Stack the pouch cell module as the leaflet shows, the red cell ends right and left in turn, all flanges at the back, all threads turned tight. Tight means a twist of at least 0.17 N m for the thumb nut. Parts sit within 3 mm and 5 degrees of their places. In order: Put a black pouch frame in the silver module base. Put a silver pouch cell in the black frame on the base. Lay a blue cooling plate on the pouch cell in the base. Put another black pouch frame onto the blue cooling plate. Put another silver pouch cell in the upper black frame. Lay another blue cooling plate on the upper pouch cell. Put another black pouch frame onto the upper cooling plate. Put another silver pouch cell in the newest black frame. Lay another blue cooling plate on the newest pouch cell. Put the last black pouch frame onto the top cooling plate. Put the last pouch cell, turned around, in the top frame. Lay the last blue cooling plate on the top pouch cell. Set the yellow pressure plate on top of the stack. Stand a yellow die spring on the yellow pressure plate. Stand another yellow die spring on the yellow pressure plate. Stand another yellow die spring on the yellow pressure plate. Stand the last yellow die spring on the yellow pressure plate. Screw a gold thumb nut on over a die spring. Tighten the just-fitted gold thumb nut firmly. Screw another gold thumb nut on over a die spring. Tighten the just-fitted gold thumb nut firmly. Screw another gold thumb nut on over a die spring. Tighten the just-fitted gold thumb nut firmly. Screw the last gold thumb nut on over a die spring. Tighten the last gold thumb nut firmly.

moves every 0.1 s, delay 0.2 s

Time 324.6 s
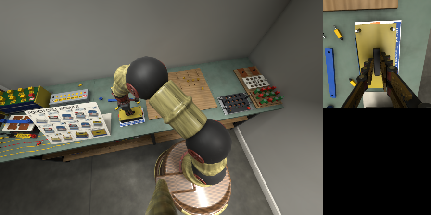C563 R438715348499600500521500402015e490565302

hold
hold
hold
hold
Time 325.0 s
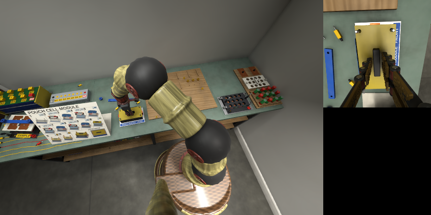C563 R439715347500600500521500402023e489566302

R501490499
R502481499
R503469499
R508464498
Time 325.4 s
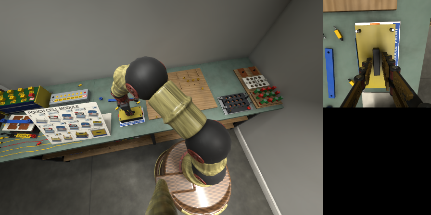C563 R439712347500600500521500402023e491563300

R520467498
R533476498500501500500
R546487497
R553494497
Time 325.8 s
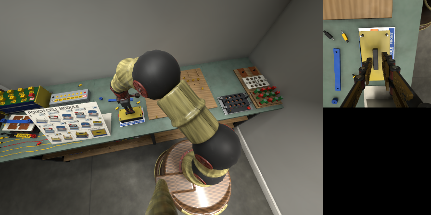C563 R446700347500600500521500402023e499555296

R557498497
R558499497
R556501496
R553504496500501499500
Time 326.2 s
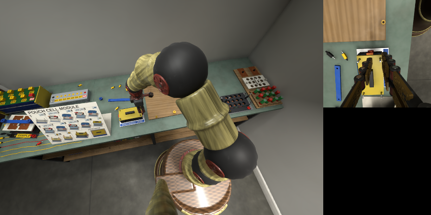C563 R468699346499600500520500402023e511549293

R541511498
R529519498
R516527499
R508530499
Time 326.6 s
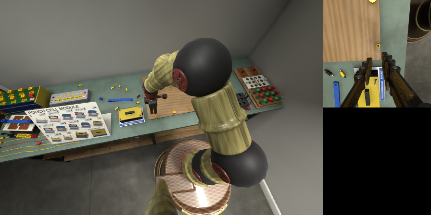C563 R485704345499600500519500402023e517548295

R503531499
R502528499
R502523499
R502517499
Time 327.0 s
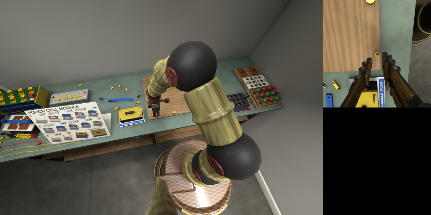C563 R487717345500600500520500402023e514556302

R501508499
hold
hold
hold
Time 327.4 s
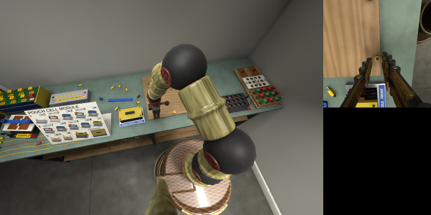C563 R488722344500600500520500402023e512559304

R501506499
R501513499
R501516499
R501512500
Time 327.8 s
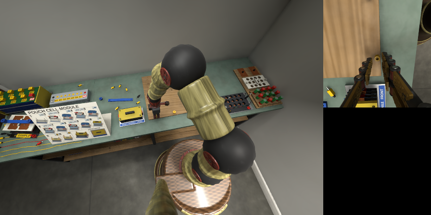C563 R488725345500600500520500402023e511561306

R502507499
hold
hold
R501498499500500501485
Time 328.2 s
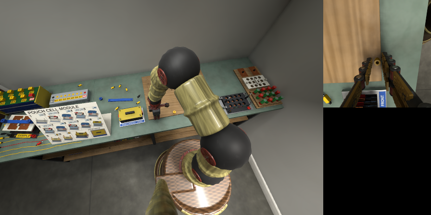C563 R488729344500600500520500402023e510564308

hold
hold
hold
hold
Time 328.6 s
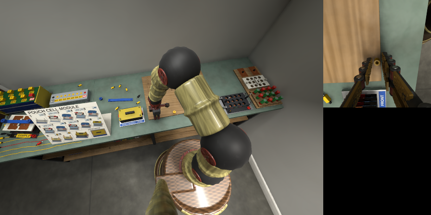C563 R488729344499600500520500402022e510564308

hold
hold
hold
R501499499501500500495
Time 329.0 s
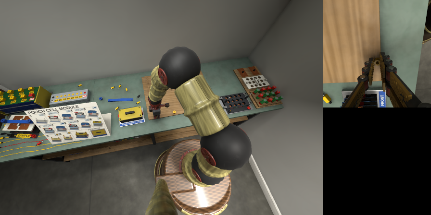C563 R488729345499600500520500402012e510564308

hold
R501498499500500500500
hold
hold
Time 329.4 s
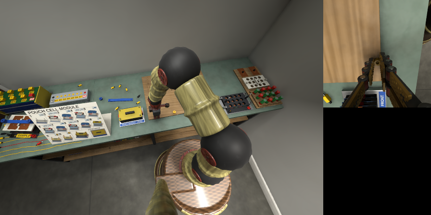C563 R488729344500600500520500402012e510563308

hold
hold
R501492499
R500484499
R499472500500500500504
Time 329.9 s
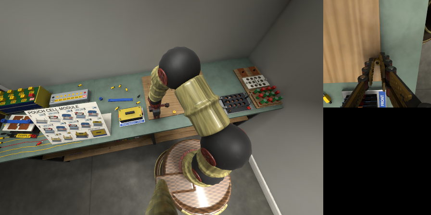C563 R488728344500600500520500402012e510563308

R496465501
R488458505
R479456509
R471458513
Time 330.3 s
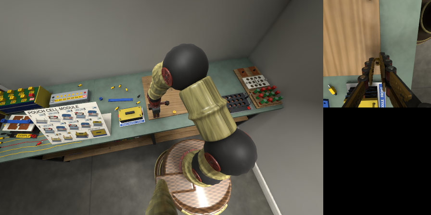C563 R486717345499600501519501402012e513555301

R466464516
R461475518
R457484520
R458494519
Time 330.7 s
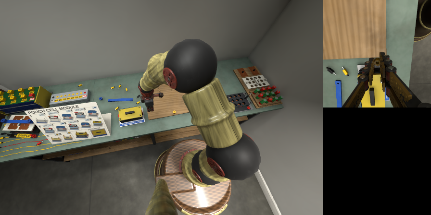C563 R474701351500600500520500402012e511551298

R462500517
R474509511
R485514506
R495516501
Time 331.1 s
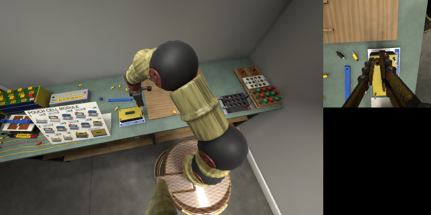C563 R457700359501600500520500402012e503556302

R500513500
R502507499
hold
hold
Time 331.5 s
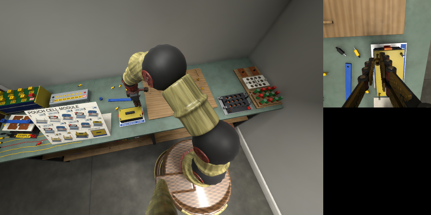C563 R454706360500600500520500402012e500560305

R501499499500499500500
R501501499
R501503499
R501504499
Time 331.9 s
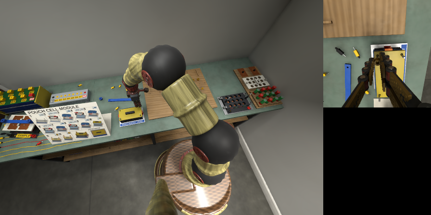C563 R454707360500600500520500402012e500560305

R501504499
R501503499
R501503499
R501503499
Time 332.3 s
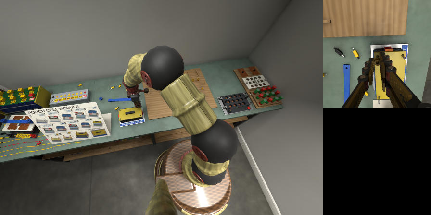C563 R454709360500600500520500402012e499562306

R501504499
R501504500
R501504500
R501504499
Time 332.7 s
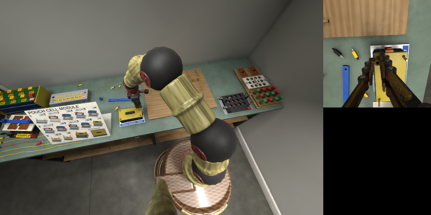C563 R454711360500600500520500402012e498563307

R501504499
R501503499
R501502499
hold
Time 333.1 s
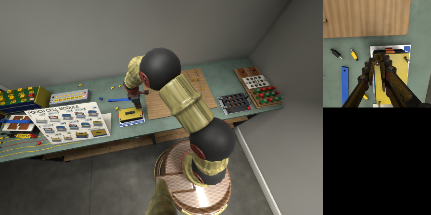C563 R454714360500600500520500402012e497564308

R501499499500500500510
R501499499500500500509
hold
hold
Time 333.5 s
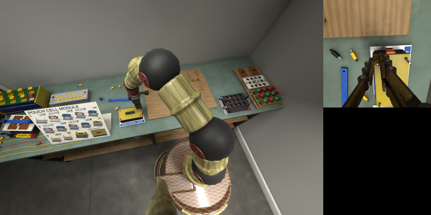C563 R454715360500600500520500402012e497565308

hold
hold
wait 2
R501491499
R502482499
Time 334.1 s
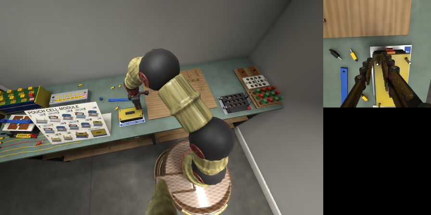C563 R454715360500600500520500402021e497565308

R503471499
R507466499500500500504
R516467500
R529475500
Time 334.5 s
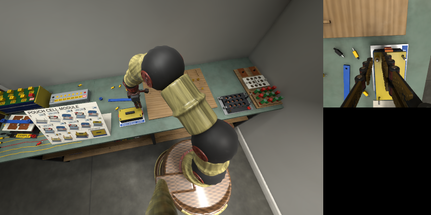C563 R455705360500600500520500402021e501559304

R543486500
R554494500
R562498500
R565499501
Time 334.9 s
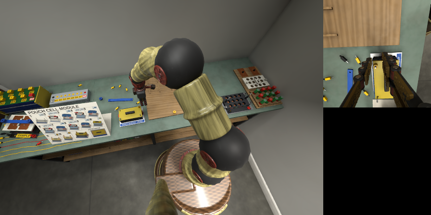C563 R471699361499600500520500402025e511552301

R567502500
R567504500
R566508500
R565512501
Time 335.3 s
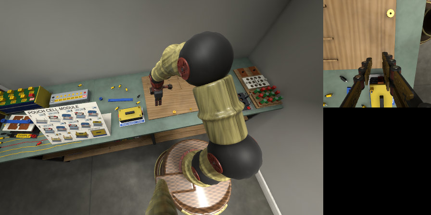C563 R498700361499600500520500402025e524549300

R565517500
R564519500501501499500
R563521500
R563521500
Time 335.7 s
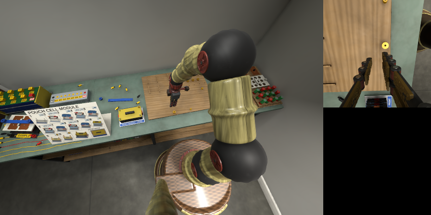C563 R524706361499600500520500402025e535550303

R559521500
R554519501
R545517500
R535513500
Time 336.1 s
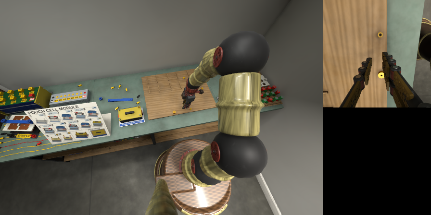C563 R548715361498600500520500402025e546555309

R520512500
R509511500
R502507499
R500502499
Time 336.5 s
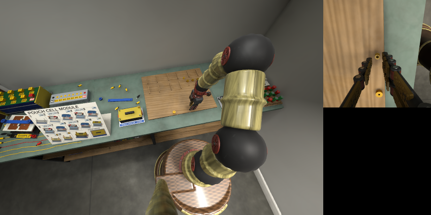C563 R557721361499600500520500402025e551559313

hold
hold
hold
hold
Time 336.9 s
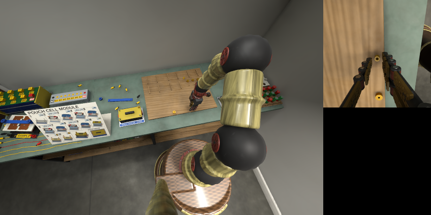C563 R558722361500600500520500402025e552560314

R499499500
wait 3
R500505499
R500512499
R500515498
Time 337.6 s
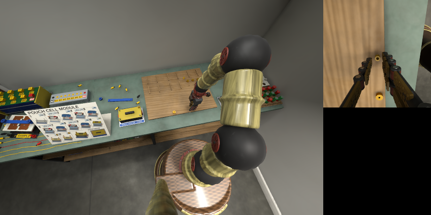C563 R557722362500600500520501402025e551560314

R501512499
R501507499
hold
hold
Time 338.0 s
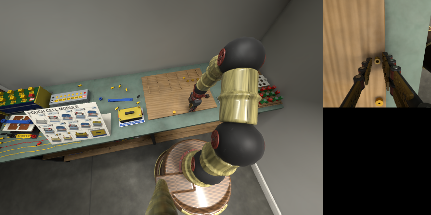C563 R557728361500600500520500402025e552564318

R500499498500500500483
hold
R500499499
hold
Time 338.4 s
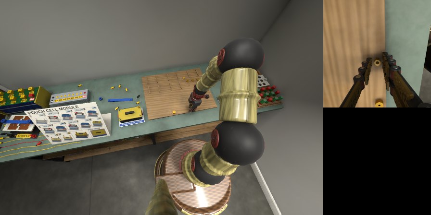C563 R557729361500600500520500402025e552564318

hold
hold
hold
hold
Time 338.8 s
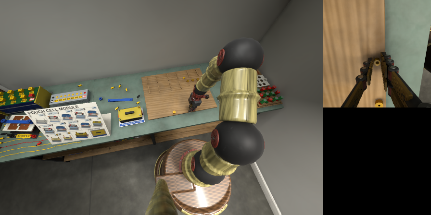C563 R557729361500600500520500402013e552564318

hold
R500498499500500500495
hold
hold
hold
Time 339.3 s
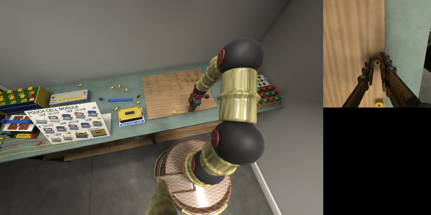C563 R557729361500600500520500402012e552564318

hold
hold
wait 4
R500492499
R500483499
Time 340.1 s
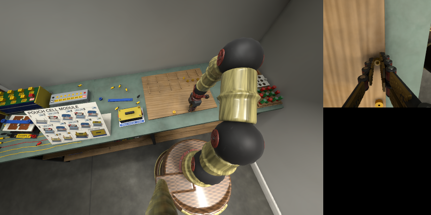C563 R557729361500600500520500402012e552564318

R497473499
R491469497
R478471495
R464476492
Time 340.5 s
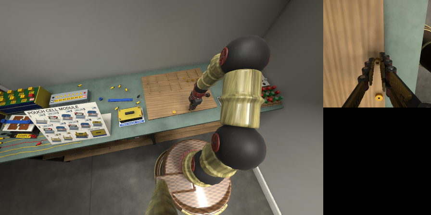C563 R556719361500600501520501402012e550558312

R451478491
R443478489
R440478488
R439478487
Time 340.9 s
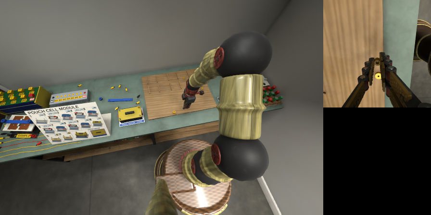C563 R537710358501600501520500402012e540551304

R439479487
R438481487
R437485488499500501504
R437488488
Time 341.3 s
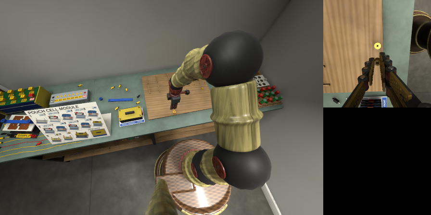C563 R512702353501600501520501402012e529546296

R436492487
R436495486
R436497487
R438498488
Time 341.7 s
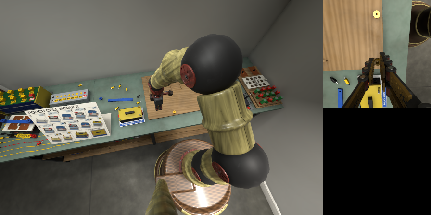C563 R486699348502600501520500402012e518547293

R445500489
R455503490
R469509493
R481515496
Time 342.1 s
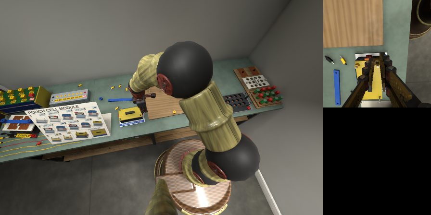C563 R463699344502600500520500402012e508550293

R492517498
R499514499
R501508499
hold
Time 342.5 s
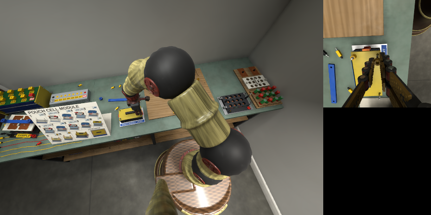C563 R458706343501600500520500402012e503554296

hold
hold
hold
R502498499
hold
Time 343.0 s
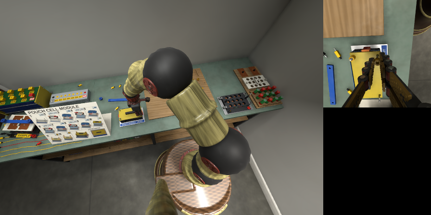C563 R457707343500600500520500402012e502555296

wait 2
R501499499
R501502499
R501504499
R501504500
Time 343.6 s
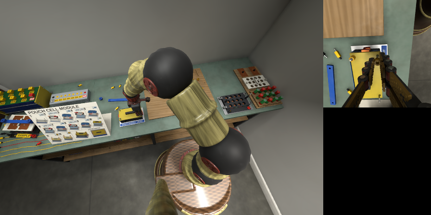C563 R458707343500600500520500402012e502555296

R501503500
R501503499
R501504499
R501504499
